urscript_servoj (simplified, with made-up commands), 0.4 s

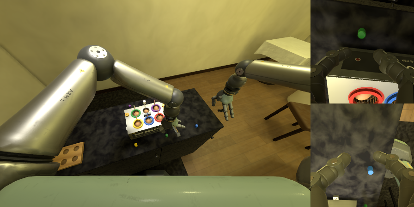R joints 104 53 -125 84 -67 10 -85, 558 -430 1030, 0 -1 -100, -91 -43 1, 32, tips 0 -26 145, 23 102 129, 0 24 147, -23 102 130. L joints 98 -6 -118 98 -59 4 123, 406 -82 994, -1 -1 -100, -34 94 -1, 32, tips 0 26 145, 23 -103 129, 0 -24 147, -23 -99 132. Torso joints 889. Base. Head 0 52. Camera 132 -4 1613, 62 0 -79, 0 -100 0
right: servoj([1.8123, 0.9204, -2.1891, 1.4575, -1.1706, 0.1760, -1.4802])
right: rq_move(190)
right: set_thumb([0.000, -0.026, 0.145])
right: set_index([0.023, 0.102, 0.129])
right: set_middle([0.000, 0.024, 0.147])
right: set_ring([-0.023, 0.102, 0.130])
left: servoj([1.7183, -0.1019, -2.0661, 1.7115, -1.0315, 0.0771, 2.1485])
left: rq_move(191)
left: set_thumb([0.000, 0.026, 0.145])
left: set_index([0.023, -0.103, 0.129])
left: set_middle([0.000, -0.024, 0.147])
left: set_ring([-0.023, -0.099, 0.132])
set_torso([0.889])
set_base([0.000, 0.000, 0.0000])
set_head([0.0008, 0.8995])

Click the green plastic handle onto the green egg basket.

right: servoj([1.8133, 0.9213, -2.1889, 1.4590, -1.1711, 0.1757, -1.4801])
right: rq_move(189)
right: set_thumb([0.000, -0.026, 0.144])
right: set_index([0.023, 0.103, 0.129])
left: servoj([1.6528, -0.1514, -2.1414, 1.6351, -0.9865, 0.0479, 1.9835])
left: set_thumb([0.000, 0.025, 0.144])
left: set_index([0.023, -0.102, 0.130])
left: set_middle([0.000, -0.024, 0.146])
left: set_ring([-0.023, -0.103, 0.129])
set_base([0.000, 0.000, 0.0003])
set_head([-0.0007, 0.8995])
